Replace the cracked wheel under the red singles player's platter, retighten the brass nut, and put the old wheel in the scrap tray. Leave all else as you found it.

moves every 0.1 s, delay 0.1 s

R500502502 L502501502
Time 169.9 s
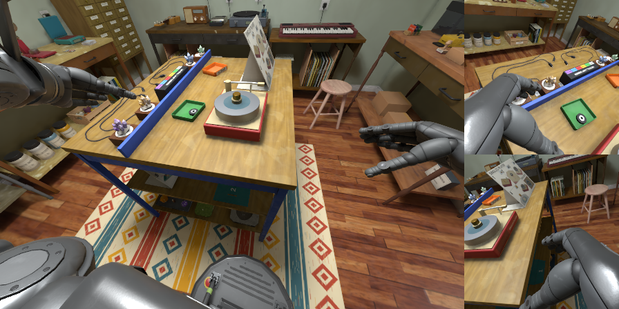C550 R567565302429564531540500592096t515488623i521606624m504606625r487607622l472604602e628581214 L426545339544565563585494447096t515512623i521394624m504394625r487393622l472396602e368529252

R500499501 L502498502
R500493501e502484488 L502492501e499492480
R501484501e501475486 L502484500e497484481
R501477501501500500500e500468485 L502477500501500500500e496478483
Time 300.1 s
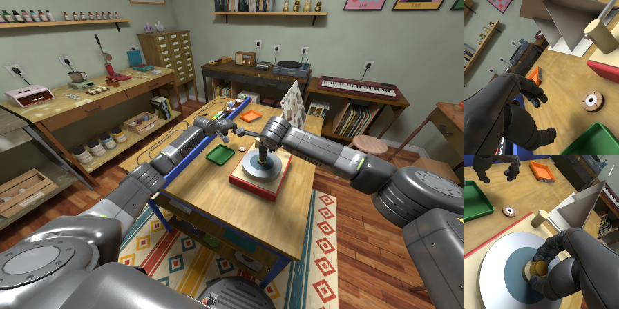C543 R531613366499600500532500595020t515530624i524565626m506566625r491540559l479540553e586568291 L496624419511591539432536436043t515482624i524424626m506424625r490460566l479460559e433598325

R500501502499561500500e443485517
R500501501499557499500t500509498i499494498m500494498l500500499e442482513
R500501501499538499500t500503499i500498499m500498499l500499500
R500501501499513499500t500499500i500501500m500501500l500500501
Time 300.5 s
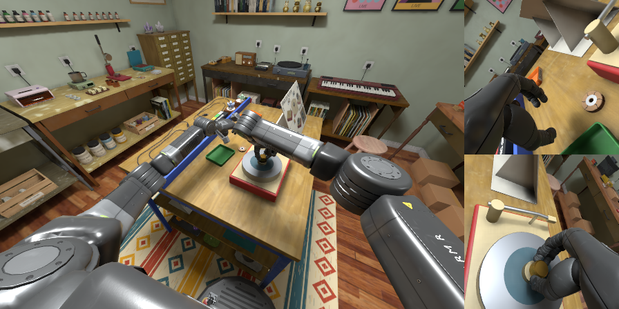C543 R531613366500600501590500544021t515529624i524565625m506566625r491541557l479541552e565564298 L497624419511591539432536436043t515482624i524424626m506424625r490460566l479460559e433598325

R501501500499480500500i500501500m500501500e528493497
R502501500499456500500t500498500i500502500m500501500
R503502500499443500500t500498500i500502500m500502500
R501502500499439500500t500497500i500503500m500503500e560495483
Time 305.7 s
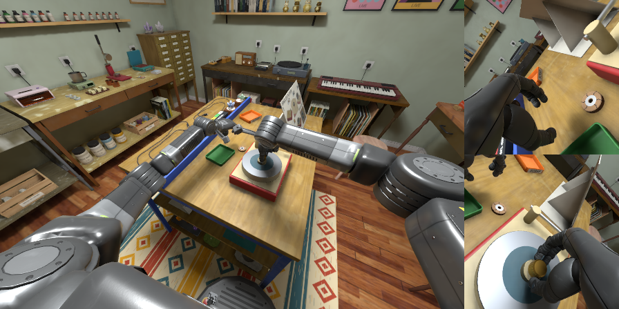C543 R531613366500600499526501597028t516525624i524568625m506569626r490543556l478542551e585561293 L496624419511591539432536436043t515482624i524424626m506424625r490460566l479460559e433598325

R501501502500451501500t500501500
R502501503500455501500i500501500m500501500
R502501503500457501500
R502501503500458501500t500499500r500499502l500499501
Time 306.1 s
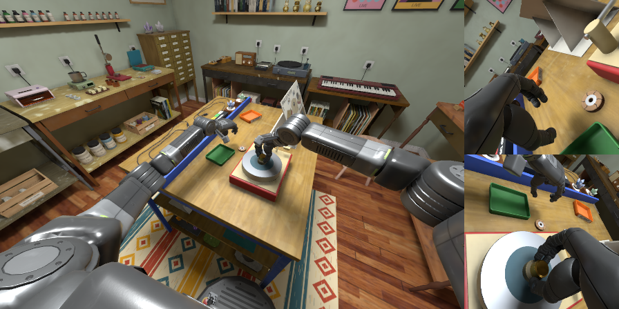C543 R531613366501600499458501591028t516526624i524568625m506569626r490543556l478542551e594562288 L496624419511591539432536436043t515482624i524424626m506424625r490460566l479460559e433597325

R502501503500457500500i500501500r500497503l501498505
R502501504501456500500t499498500r500498506l500499503
R502501506501455500500t499500500i500499500m500497499r500499508l501498507
R501502505501468500500t500503500i500495500m500494499
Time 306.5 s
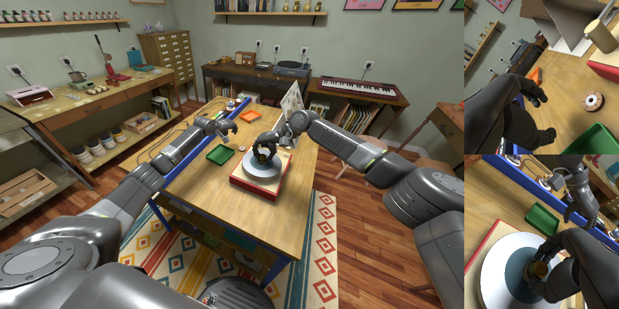C543 R531612366500600500415500552030t515525624i524570625m506570626r490540560l478541554e588567290 L496624419511591539432536436043t515482624i524424626m506424625r490460566l479460559e433597325

R501501505500486500500t500503501
R503502503500512499500t500498500i500495500m500496500l500500501e524494491
R503501502500532500500t500502500i499500500m500500499
R503502501500543500500t500508498i499498499m500498499r500500498l500500498
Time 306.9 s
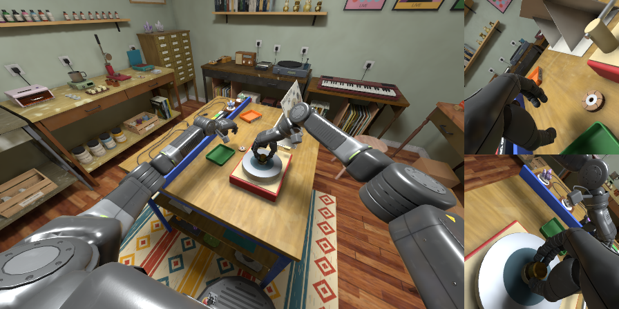C543 R531612366500600500405500532024t515525625i524564625m506565625r490540566l479539560e582567293 L496624419511591539432536436043t515482624i524424626m506424625r490460566l479460559e433597325

R502502501500544501500t501513497i499496498m500495498r500500497l501500497
R501502502500542501500t501511497r500500497
R501502502500542500500t501511497i500493498m500492497r500500497l501501497
R501502502500543500500r500500497
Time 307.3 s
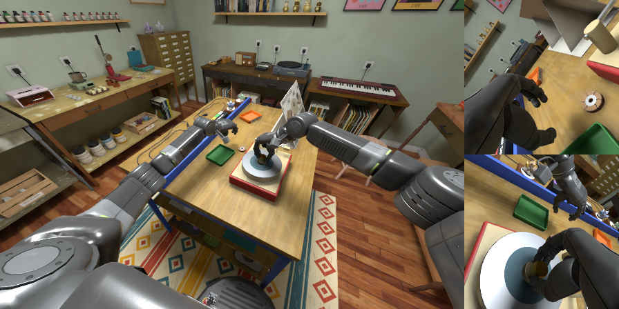C543 R531613366500600499438500579021t515529623i523565625m506566625r490540563l479539557e593564288 L496624419511591539432536436043t515482624i524424626m506424625r490460566l479460559e433598325

R501502502500544500500r500500497l500500498
R501502501500549500500r500500497l500500498
R500502501500555500500
R500502502500559499500i498494499r500501498l500501498
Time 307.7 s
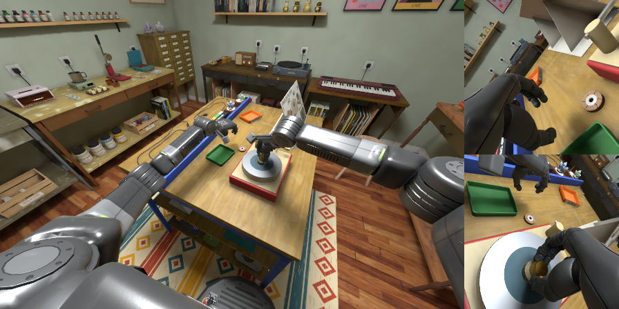C543 R531613366499600500495500600021t515529623i524564625m507566625r490540560l479540554e591559290 L496624419511591539432536436043t515482624i524424626m506424625r490460566l479460559e433598325

R500502502500561499500e451495518
R500501502499562499500
R500502502499561500500t501510498r499501499l500501499
R500502501499546500500t501505499i500497499m500496499r500500499
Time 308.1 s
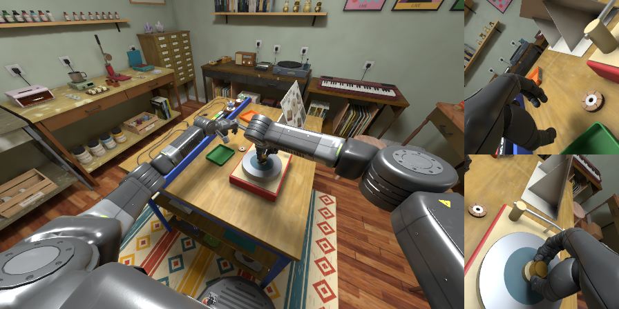C543 R531613366499600501569500572021t515529623i523565625m507566625r491541558l479541552e572559297 L496624419511591539432536436043t515482624i524424626m506424625r490460566l479460559e433598325

Rt500501500i500501500m500501500r500500501l500500501
R500502501499492499500t500499500i500501500m500501500l500499501e511493499
R501502501499464500500t500498500i500501500m500501500r500500501
R502502500499447500500t500498500i500502500m500501500e560500489
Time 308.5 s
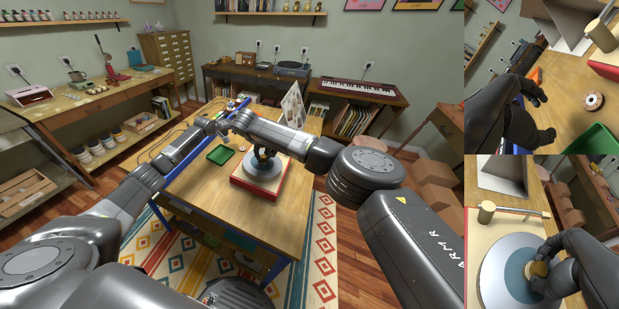C543 R531613366500600501590500544024t515528624i524566625m507568625r490541558l478541553e562560298 L497624419511591539432536436043t515482624i524424626m506424625r490460566l479460559e433598324

R502502500499440501500
R501502501500439501500i500501500
R501502502500439501500e550499480
R500502501500442500500t500499500i500501500r500500501l501500501
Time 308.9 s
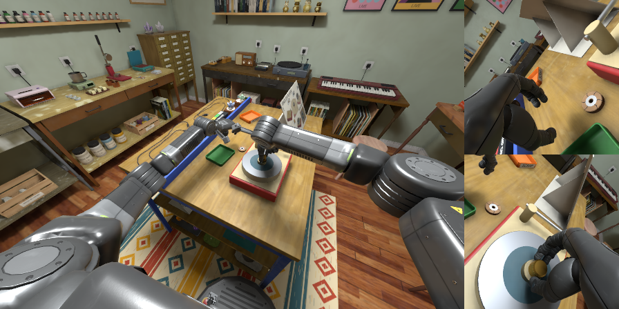C543 R531613366500600500534500594027t515527624i524568625m507569625r490541558l478541553e583562293 L497624420511591539432536436043t515482624i524424626m506424625r490460566l479460559e433598325

R500501502500449501500t500498500m500501500r500499504l500500502
R501501502500454501500
R502501503500456501500l500500502
R502501503500458500500r500500502
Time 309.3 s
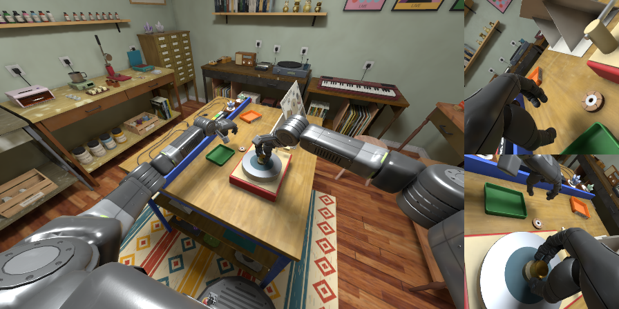C543 R531613366500600500462500593029t515525624i524569625m507569625r490540562l478540554e593564288 L496624420511591539432536436043t515482624i524424626m506424625r490460566l479460559e433598325

R502502503500458500500r500500502l500500502
R502502504500456500500t500499501r500500502
R502502505500454500500r500500502l500500502
R501501505501461500500t500504500i500495500m500495500r500500502l501499503
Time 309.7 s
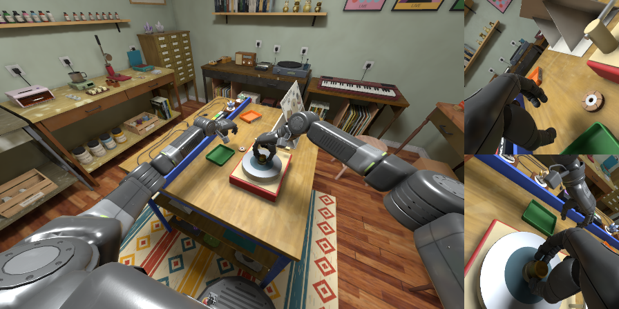C543 R531613366500600499418501557030t515525624i524569625m507569625r490540564l478540557e589568290 L496624420511591539432536436043t515482624i524424626m506424625r490460566l479460559e433598325

R501501505501478500500t500505500
R503502504500502500500t500505500i500495500m500495500e515496494
R503501503500525500500t500503499i500499499m500500499
R503502501500539500500t500508498i499498499m500498499r500501498l500500499
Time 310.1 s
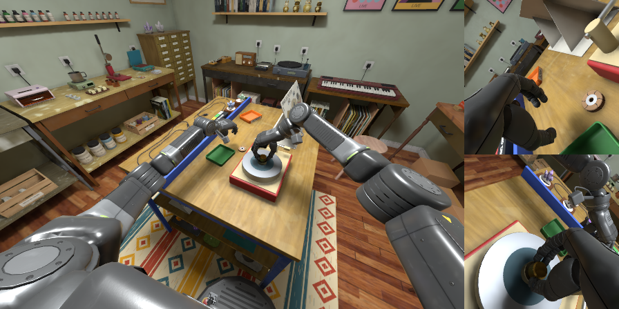C543 R531613366500600500404500528024t516526625i524564626m507565625r490540566l479539559e581568293 L496624419511591539432536436043t515482624i524424626m506424625r490460566l479460559e433598325

R502502501500543500500t501512496i499495498m499495497r500500497l500500497
R501502502500543501500t501512496i499493498m499493497
R500502502500542500500t501511497i499492498m499492497r500500497l501500497e517489492
R500501501500545500500r500500497e507503496
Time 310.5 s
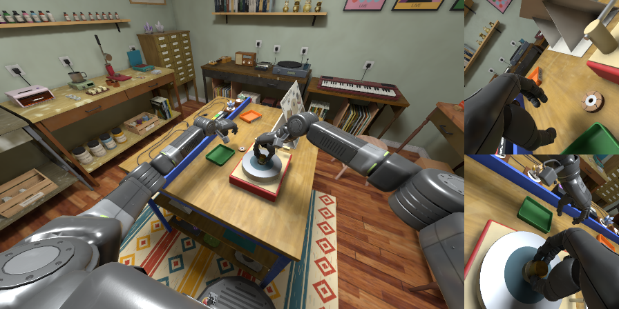C543 R531613366500600500433500574021t515529624i524565625m506566625r491540563l479539557e592566288 L496624419511591539432536436043t515482624i524424626m506424625r490460566l479460559e433598325

R501501502500548500500l501501498e497510500
R501501502500552500500t503511498r499500497l500500498
R501501502500557500500
R500501502500560500500r500501497l500500498
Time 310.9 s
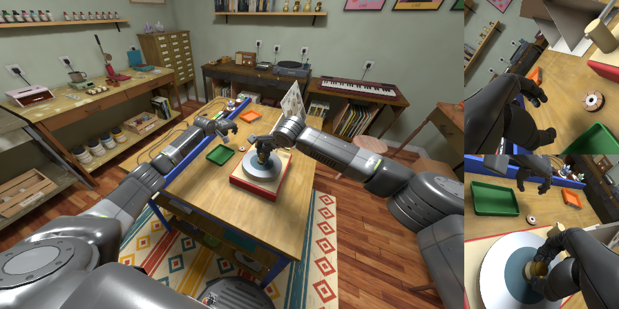C543 R531613366500600500491500600020t515530624i524564625m506566625r490540560l479540554e591568289 L496624419511591539432536436043t515482624i524424626m506424625r490460566l479460559e433598325

R500502502500561500500e455494518
R500502502499561499500e448485517
R500502502499561499500t501511497r499501499l500501499e441482515
R500501501499549499500e450483510
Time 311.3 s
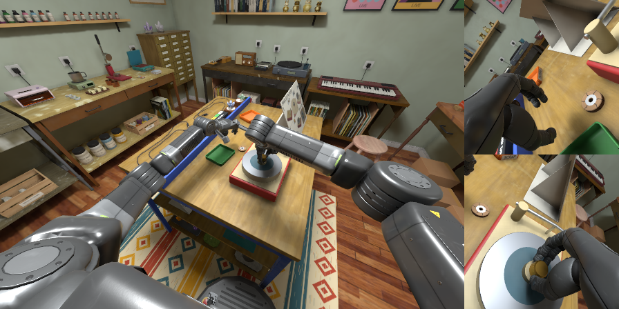C543 R531613366499600501567500575020t516529624i524564625m506565625r491541557l479540552e573566296 L496624419511591539432536436043t515482624i524424626m506424625r490460566l479460559e433598325

R500501501499527500500
Rr500501499l500501499
hold
hold
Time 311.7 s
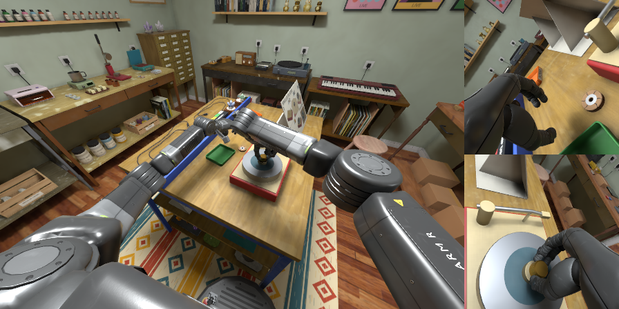C543 R531613366500600501592500539020t516529624i524564625m506565625r490542557l478541551e560563298 L497624419511591539432536436043t515482624i524424626m506424625r490460566l479460559e433597324

Rt500509498i499494499m500495499r500501500
R500501501499495500500t500503499i500498499m500498499r500501500
R500501501499476500500t500499500i500501500m500501500r500499500
R501502501499455500500t500498500r500499500e553494492
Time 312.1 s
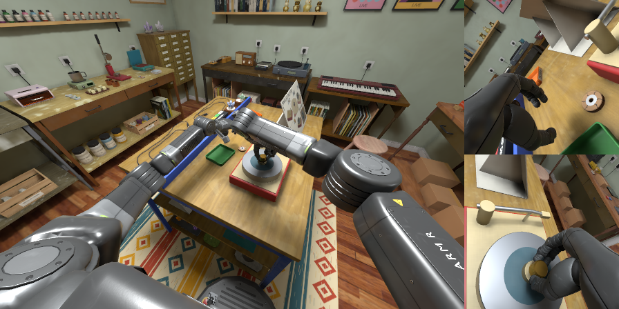C543 R531613366500600500591500540021t516529624i524565625m506566625r490543556l478542551e560563298 L497624419511591539432536436043t515482624i524424626m506424625r490460566l479460559e433597325

R502502500500443500500t500498500i500501500m500501500
R502502500500440500500t500497500i500502500m500502500
R501502501500441501500i500503500m500503500e553496481
R500502501499441501500m500501500
